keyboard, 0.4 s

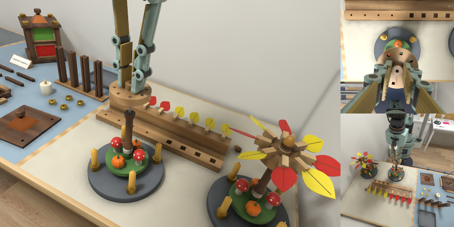R -49 219 418, 0 100 0, 84 0 -54, 23. Camera 512, 9 58 81, 99 -15 0

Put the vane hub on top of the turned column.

> d1 f14 x11
